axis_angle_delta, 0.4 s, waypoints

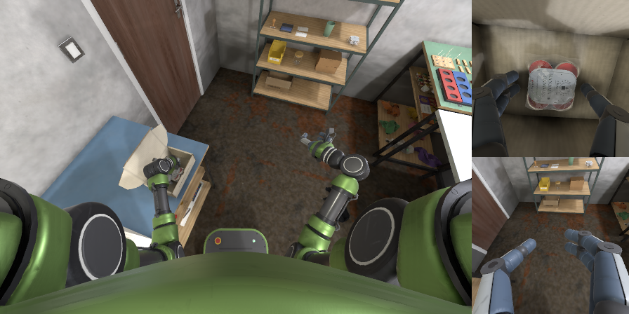R 525 -331 1081, 85 -11 -51, -13 -99 0, 45, tips 0 -31 145, 12 30 146, -12 30 146. L 464 337 824, 6 16 -98, 94 -33 0, 97, tips 0 57 145, 12 -56 146, -12 -56 147. Base. Head 0 62. Camera 97 0 1696, 47 0 -88, 0 -100 0

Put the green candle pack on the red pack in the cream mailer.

right position: 0.0 0.0 0.0; gripper: 4.5; thumb: 0.0 0.0 0.0; index: 0.0 0.0 0.0; middle: 0.0 0.0 0.0
left position: -1.1 0.2 8.6; rotation: 0.85 0.53 -0.01 1.8; thumb: 0.0 0.0 0.0; index: 0.0 -0.1 0.0; middle: 0.0 0.0 0.0
base: 0.0 0.0 0.0
